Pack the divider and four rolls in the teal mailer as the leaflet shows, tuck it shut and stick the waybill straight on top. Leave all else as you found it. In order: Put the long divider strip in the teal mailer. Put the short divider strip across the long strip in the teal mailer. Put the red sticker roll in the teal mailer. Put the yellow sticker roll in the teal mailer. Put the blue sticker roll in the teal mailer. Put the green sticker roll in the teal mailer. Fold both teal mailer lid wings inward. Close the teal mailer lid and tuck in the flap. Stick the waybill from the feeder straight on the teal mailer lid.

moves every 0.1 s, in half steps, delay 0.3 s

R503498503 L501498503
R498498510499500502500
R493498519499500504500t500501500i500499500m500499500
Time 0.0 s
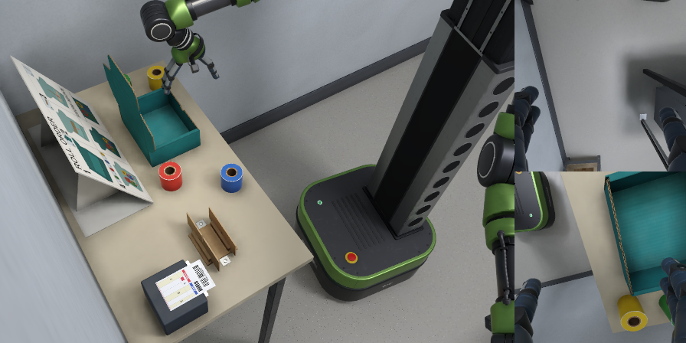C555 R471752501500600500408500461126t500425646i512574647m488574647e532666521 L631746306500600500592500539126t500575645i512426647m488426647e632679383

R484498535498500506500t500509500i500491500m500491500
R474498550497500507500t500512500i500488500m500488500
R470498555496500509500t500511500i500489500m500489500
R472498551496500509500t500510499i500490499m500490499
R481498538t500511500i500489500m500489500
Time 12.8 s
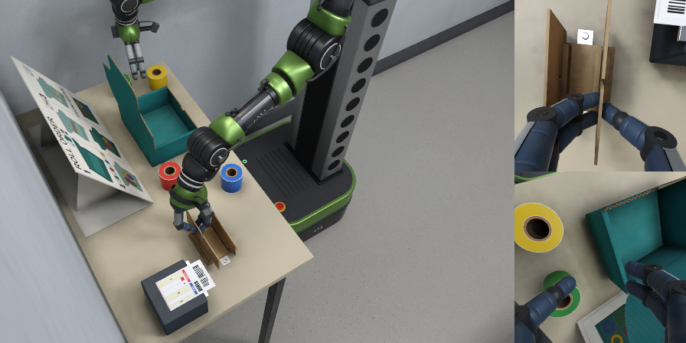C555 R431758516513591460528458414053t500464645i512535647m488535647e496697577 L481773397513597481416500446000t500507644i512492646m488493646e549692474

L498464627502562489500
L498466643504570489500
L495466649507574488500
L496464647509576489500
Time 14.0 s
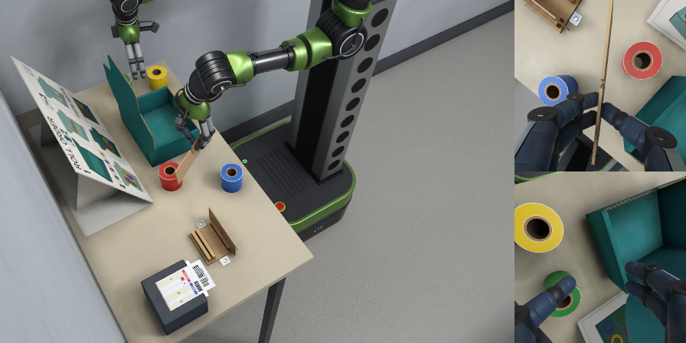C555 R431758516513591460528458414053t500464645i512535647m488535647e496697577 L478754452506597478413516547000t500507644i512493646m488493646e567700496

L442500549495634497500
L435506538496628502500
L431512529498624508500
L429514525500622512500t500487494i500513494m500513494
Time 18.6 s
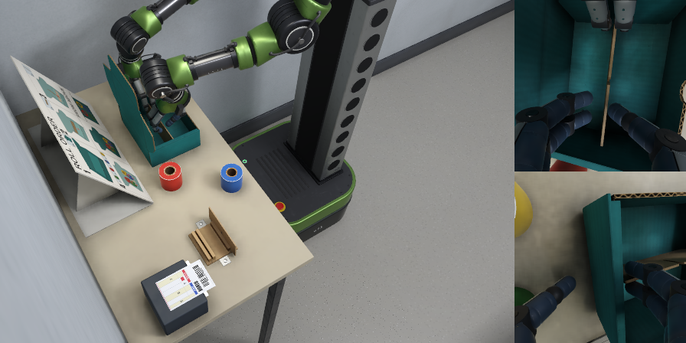C555 R434778504520593470551464422053t500464645i512535647m488535647e490692566 L453770476468595506580523556016t500517645i512483647m488484647e537690488

L561476383486394501500
L568482382485386498500
L576486385487376499500
L580490390487368499500
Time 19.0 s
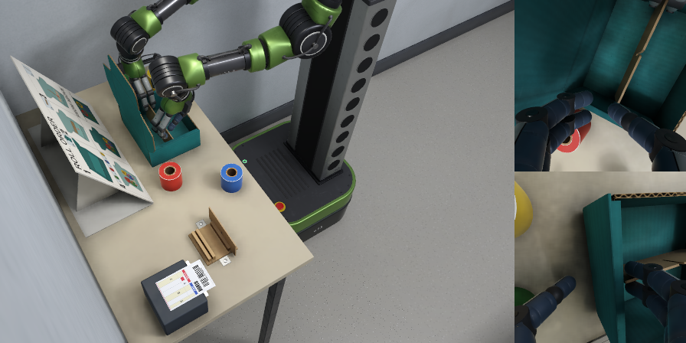C555 R434778504520593470551464422053t500464645i512535647m488535647e490692566 L458761462469595489555527579016t500517645i512483647m488484647e545694488

L580494399488364500500
L573496409490366501500
L570502418492368505500
L561504425492370509500
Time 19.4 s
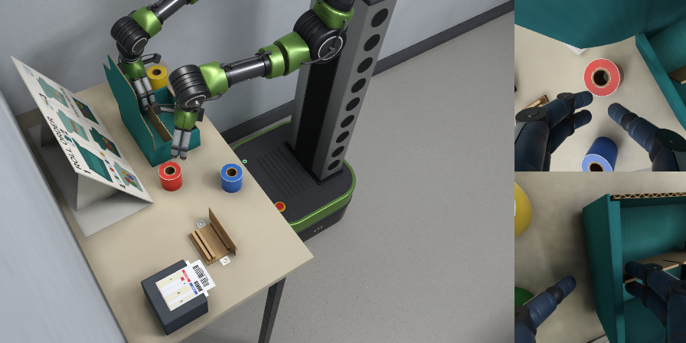C555 R434778504520593470551464422053t500464645i512535647m488535647e490692566 L470759443486593466495533594016t500517645i512483647m488484647e554696488

L557508429495368513500
L550510428494366517500
L541512429495368520500
L534510427494374525500
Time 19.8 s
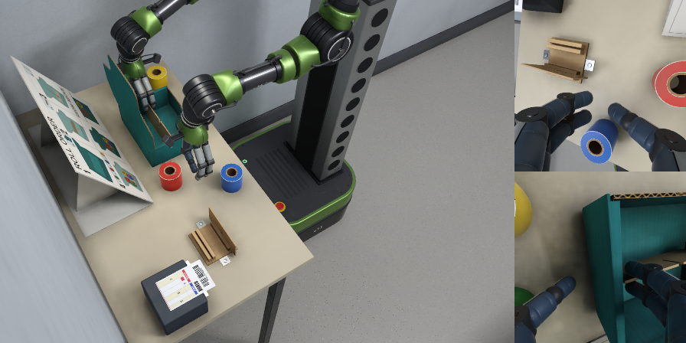C555 R434778504520593470551464422053t500464645i512535647m488535647e490692566 L482759428513591462433537564016t500517645i512483647m488484647e557697488

L526508425494380529500
L522506425493390531500
L518504436493410526500
L512502453495436520500
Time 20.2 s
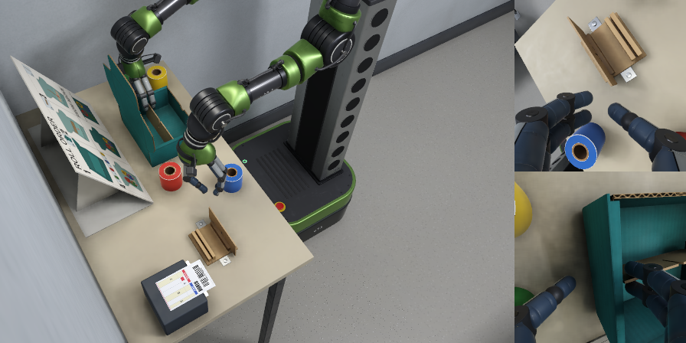C555 R434778504520593470551464422053t500464645i512535647m488535647e490692566 L489761417528593475404529501016t500517645i512483647m488484647e557697485

L505500473497464512500
L503498488
L502498497499494502500
hold
